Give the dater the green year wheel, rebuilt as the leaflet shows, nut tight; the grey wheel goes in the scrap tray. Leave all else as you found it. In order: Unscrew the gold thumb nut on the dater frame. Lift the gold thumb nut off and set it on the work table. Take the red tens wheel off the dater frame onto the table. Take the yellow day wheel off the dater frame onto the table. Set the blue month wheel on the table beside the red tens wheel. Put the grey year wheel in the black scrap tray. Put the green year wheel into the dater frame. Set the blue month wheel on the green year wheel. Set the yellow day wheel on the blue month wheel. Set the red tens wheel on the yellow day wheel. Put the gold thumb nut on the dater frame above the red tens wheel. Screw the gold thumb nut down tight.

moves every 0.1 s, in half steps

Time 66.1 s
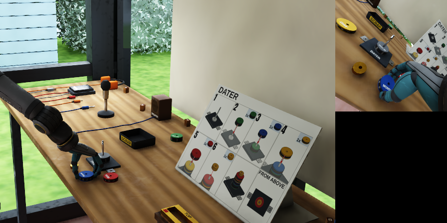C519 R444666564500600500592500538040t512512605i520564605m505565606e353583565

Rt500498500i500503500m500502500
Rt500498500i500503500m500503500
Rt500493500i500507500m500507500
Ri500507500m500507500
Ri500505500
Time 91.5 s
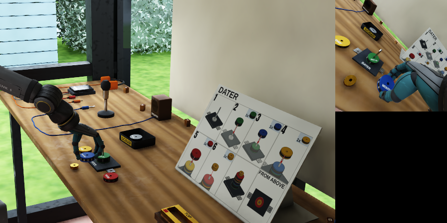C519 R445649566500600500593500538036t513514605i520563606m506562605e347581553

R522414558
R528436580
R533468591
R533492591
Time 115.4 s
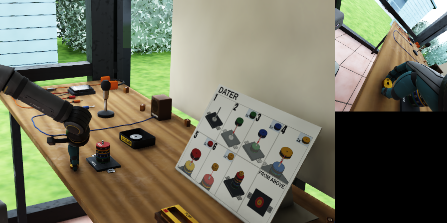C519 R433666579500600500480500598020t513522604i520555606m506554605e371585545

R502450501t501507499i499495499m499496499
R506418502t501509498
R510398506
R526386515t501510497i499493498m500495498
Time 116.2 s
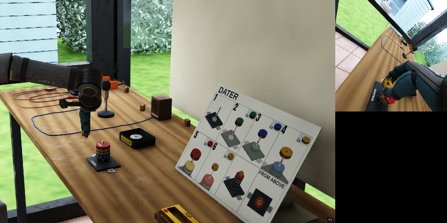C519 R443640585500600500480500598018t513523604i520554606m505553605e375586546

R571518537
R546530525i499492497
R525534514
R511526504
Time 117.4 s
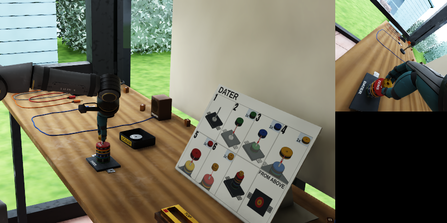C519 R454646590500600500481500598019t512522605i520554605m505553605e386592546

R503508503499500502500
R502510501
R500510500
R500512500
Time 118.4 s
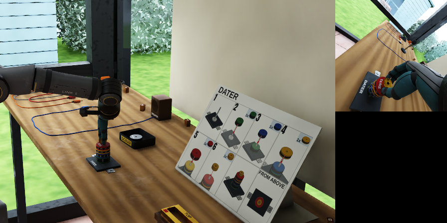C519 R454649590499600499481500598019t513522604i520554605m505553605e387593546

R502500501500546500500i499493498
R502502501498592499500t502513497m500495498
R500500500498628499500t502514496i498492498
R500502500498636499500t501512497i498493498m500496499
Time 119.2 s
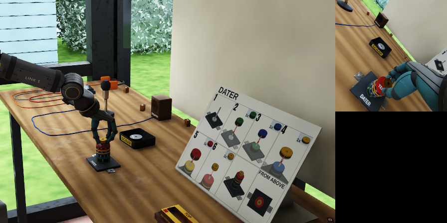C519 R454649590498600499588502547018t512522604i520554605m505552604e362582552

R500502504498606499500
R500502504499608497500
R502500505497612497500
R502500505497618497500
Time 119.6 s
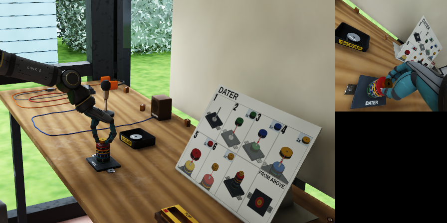C519 R453649590498600500599502485018t511523604i520554605m505553605e361582554

R505500504496628499500
R505500504496636499500t506514496
R505500504496640499500e607548551
R502500505494616498500
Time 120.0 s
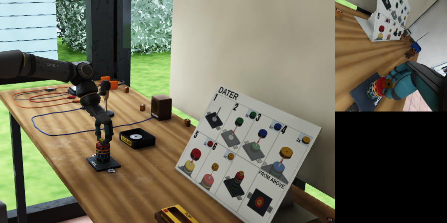C519 R453649590498600501558501419018t510522604i520553605m505553605e374587560

R502500505496572499500
Rt503507499i499497499m500497499
R505500504501508498500t500499500i500499500m500499500
R505500504501476498500t500498500i500501500m500500499
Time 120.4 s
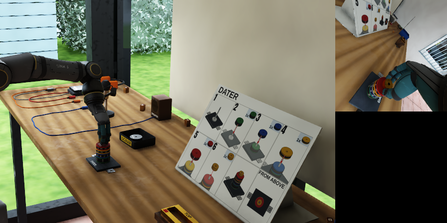C519 R454649590500600500540500408021t510521604i520555605m505554605e381591564

R504500501501432498500t501498500i500501500m500501500
R500498500500394500500t501498500i500502500m500501500
R498496499500372500500t500497500i500503500m500502500
R498496499500370500500t501496500i500506500m500506500
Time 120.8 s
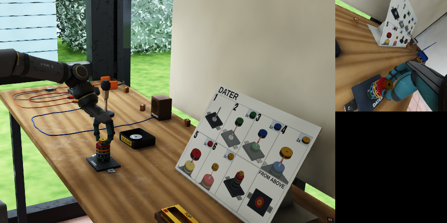C519 R454649590499600500579501439025t510519604i520556605m504556605e370585558

R498498499500372500500t502497500
R500498500500378500500t502499500m501504500
R501498498501388498500
R503496497501396498500
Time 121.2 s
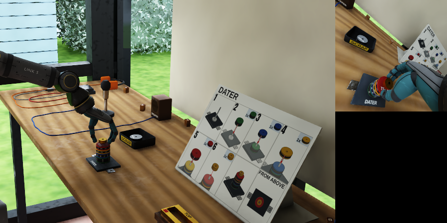C519 R453649590499600500599501516032t512517604i520561605m505562605e359582554

R503496497501398498500
R504498500501396498500
R504500501501392498500
R503500503503382499500
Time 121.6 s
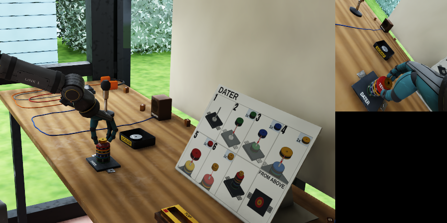C519 R453649590499600499572501570032t512517604i520561605m505562605e362582552

R502500501503372499500t501503500i500497500m500497500e590524474
R502498501503366499500t501505500i500495500m500495500
R503498499503376499500i500495500m500495500
R502500501500414500500t500504500i500495500m500495500
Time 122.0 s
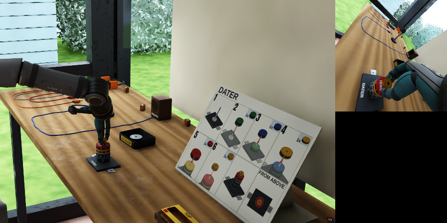C519 R453648590500600500504500600023t513521604i520557605m505557605e378587547

Rt500503500i500495500m500495500
Rt500503500i500499500m500495500
R498500499500508500500t499500500i500498499m500499500
R500500500500550500500t500506499i499495499m500498499
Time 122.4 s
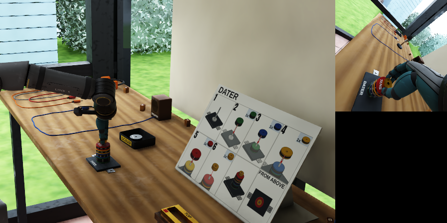C519 R453648590500600500496500600021t513522604i520556606m505555606e383590547

R500500500500592500500t501511497i499493498m500495497
R499500497500622500500t502513496i499492498m500494497
R499500497500630500500t502508498i499495499m500497499
R501500498500624500500t502509498m499496499
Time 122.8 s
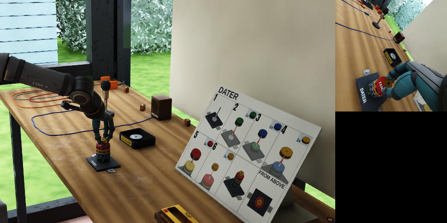C519 R453649590499600499561501579019t512524604i520556606m506555605e368584550

R500500500500616500500t503510497i499493498m499495498
R500500500501608498500t503511497m500494497
R500500500501602498500i499492498
R499500502501600498500
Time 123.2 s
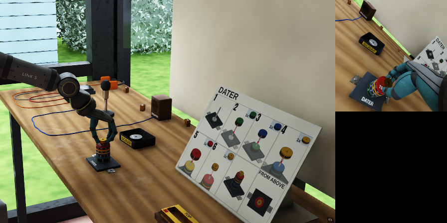C519 R453649590499600500596501527019t512524604i520556606m506554605e359582553

R501500503500606500500
R501498503498614499500
R504498501498622499500
R504498501497628497500
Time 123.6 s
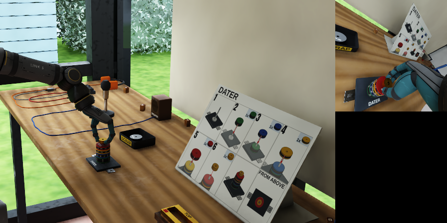C519 R453649590499600501592502461019t512523604i520555606m506554604e363582555

R504498501497634497500
R502498501496634499500
R502498501498604499500
R502498501497560501500t504511497i499495498m499496499e551530523
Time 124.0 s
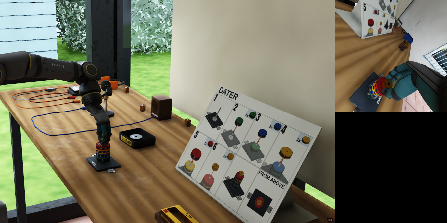C519 R453649590500600501544500410019t511523604i520554605m506554604e378589562

Rt502505499i500498499m500498499
Rt500499500i500501500m501500500
Rm500501500
Rt500498500i500502500m500502500
Rt501498500i500502500m500502500
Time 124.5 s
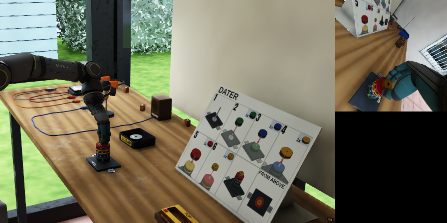C519 R453648590500600500540500408023t511520604i520556605m506556605e381590563

Rt501496500i500504500m500504500
Rt501496500i500505500m500505500
Rt501498500
R501500498500498500500
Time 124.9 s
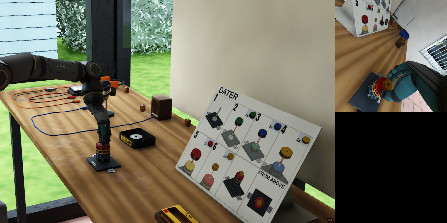C519 R453648590500600500540500408031t512517604i520561605m506561605e381590563

R501500498500468500500
R500498500500426500500
R500496500500388500500
R500496500500372500500
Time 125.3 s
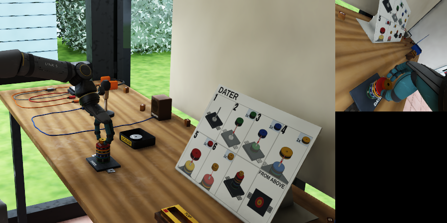C519 R453648590499600500576500434032t512517604i520562605m506561605e373586559

R500498500500370500500
R498500499500374500500
R500500500501382498500
R503498499501390498500
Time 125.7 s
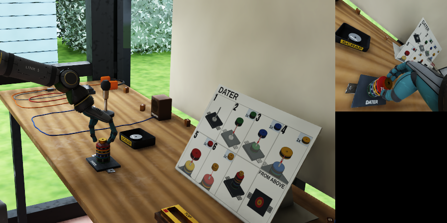C519 R453649590499600500600501503032t512517604i520562605m506561605e360582554

R504498500501398498500
R505500498500398500500
R504500500501396498500
R502500501503390499500
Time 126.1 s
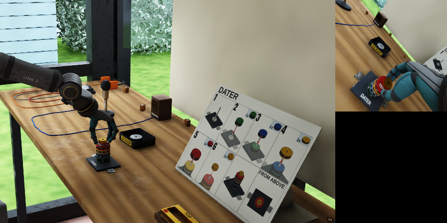C519 R453649590499600499581501559032t512517604i520562605m506561605e360582552

R501498503503380499500
R501498503502372501500t500504500i500495500m500496500
R503500503502366501500t500505500e608540472
R502500501502382501500i500495500m500496500
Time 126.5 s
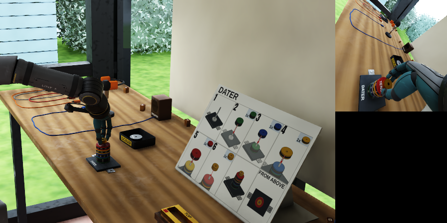C519 R453648590500600499518501598025t512521604i520558605m506558605e374586549

R503500499503424499500t500504500i500495500m500496500
R501500498i500495500m500496500
Rt500501500i500499499m500496500
R500500500498516499500t500503500i499497499m500499500
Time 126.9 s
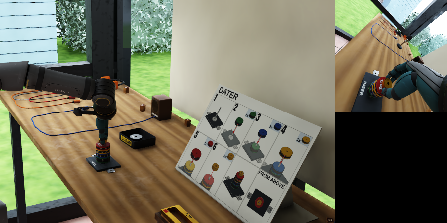C519 R453648590500600501495499600021t513522604i521556605m506555605e382590547

R500500500497558501500t501508498i499495498m499497498
R500500500499598502500t501511497i499493498m499496498
R500500500500624500500t501508498i499494499m500497499
R501500498501628498500t501509498i499494499m500497499
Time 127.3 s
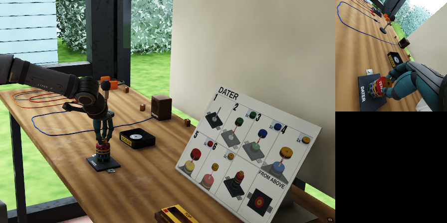C519 R453649590499600499549501587019t512523604i521555605m505555605e371585549

R501500498501622498500t502509498
R501500498500614500500m500496499
R500500500500606500500t502510497i498493498
R500500500500602500500i498492498m500495498
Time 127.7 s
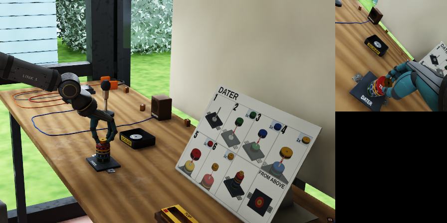C519 R453649590499600499593501538019t512524604i521556606m505555605e359582552

R501500503501602498500t502511497i498491498m500494498
R502500501501608498500
R502498501501616498500
R503498499501624498500
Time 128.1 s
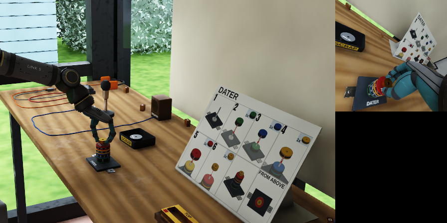C519 R453649590499600501597501475019t512524604i520555606m505554605e361582554

R503498499498630499500
R503498499498634499500
R503500499498630499500e602548547
R502500501498596499500t502514497i499493498m500496499
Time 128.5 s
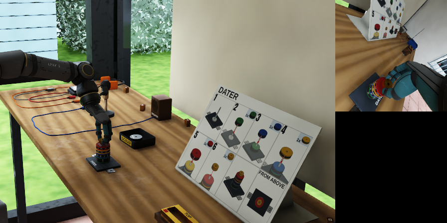C519 R453648590500600501560500420019t511523604i520554606m505554605e375587561

Rt502511497i499495498m500497498
Rt502504499i500498499m500499499
R501498498501500503500t502499500i500501500m500500499
R501498498501462503500t502498500i500501500m500501500
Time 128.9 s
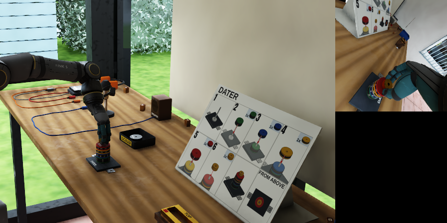C519 R453649590501600500541499409020t510522604i520554605m505555605e380590563

R501498498501418503500t502498500i500502500m500501500
R500498500500384500500t501498500i500503500m500502500
R498498499500370500500t500496500i500506500m500505500
R498498499500370500500t500496500i500506500
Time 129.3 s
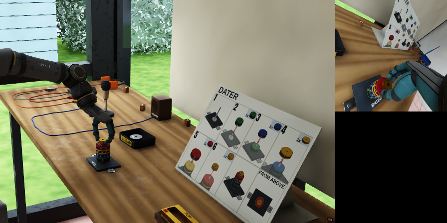C519 R453648590500600500589501454029t512518604i520559605m505559605e368584557

R498498499500374500500t501498500m500504501
R500498500500384500500
R503500499501392498500
R504500500501398498500
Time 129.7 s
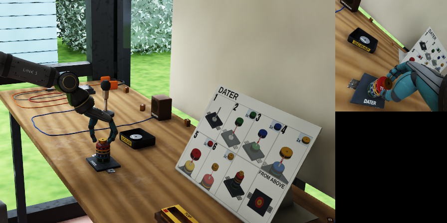C519 R453648590499600500598501521033t513516604i520562605m505561606e358582553

R505500498501398498500
R504498500501396498500
R502500501501388498500
R501500503503378499500
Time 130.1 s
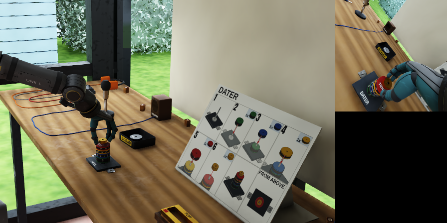C519 R453649590500600499567501575033t513516604i520562605m505561606e363583552

R501500503502370501500t500505500i500495500m500494500e597528474
R504498501502366501500
R503498499501390498500t500505500i500494500m500494500
R501500498501434498500t500504500i500494500m500494500
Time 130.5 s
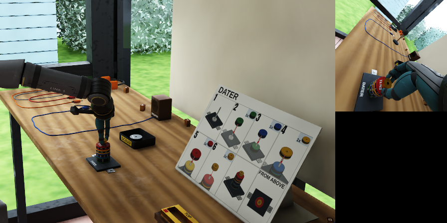C519 R454648590500600500501500600022t513521604i521557606m505556606e380588547

Rt500504500i499499500m500496500
Rt500504500m500500499
R500502500499524502500t500504499i499496499m500496498
R500502500499566502500t501508498i499492498m500493497
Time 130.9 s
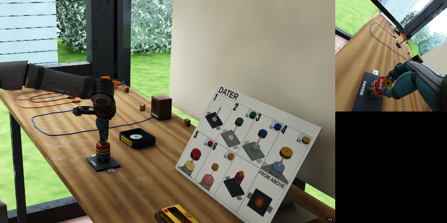C519 R454648590500600500501500600020t513523604i520556606m505555605e382589547

R500500500500606500500t501512496i499490497m500491497
R498500499500626500500t501511497i499493498m500493498
R499500497500628500500t502513496i499493498
R499500497500622500500
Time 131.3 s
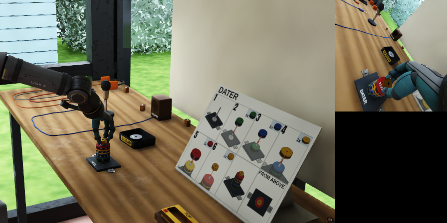C519 R453649590499600499566501575018t512523604i520555605m506554606e366583551

R501500498500614500500t503512497m499493497
R500500500501606498500m499492497
R499500502501602498500
R499500502501602498500
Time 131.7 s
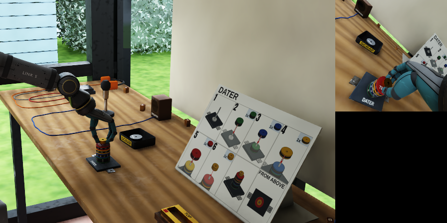C519 R453649590499600500598501521018t513524604i521555605m505554605e358582553

R502500501499610497500
R502498501499618497500
R504498501499626497500
R504498501499630497500
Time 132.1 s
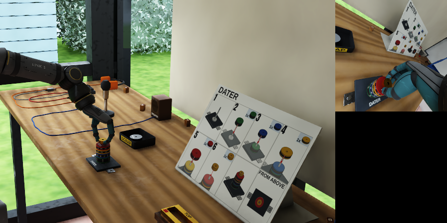C519 R453649590499600501588501453018t512523604i520554605m505553605e364583556

R502498501498634499500
R502498501498624499500e596546545
R502500501498586499500m500494498
Rt502509498i499496499m500496499
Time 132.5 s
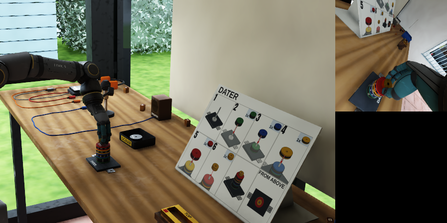C519 R453649590500600501543501409018t512523604i520554605m505553605e379589562

Rt501503500i500499500m500499500
Rt500499500i500501500m500500499
Rt501499500i500502500m500501500
Rt501498500i500502500m500502500
Rt501498500i500503500m500503500
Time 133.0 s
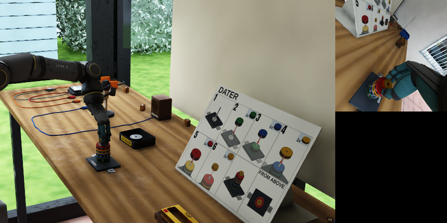C519 R453649590500600500540500408023t512520605i520556605m505555606e380590563

Rt501495500i500505500m500508500
Rt500497500
Rt500498500m500504500
R500498500500490500500
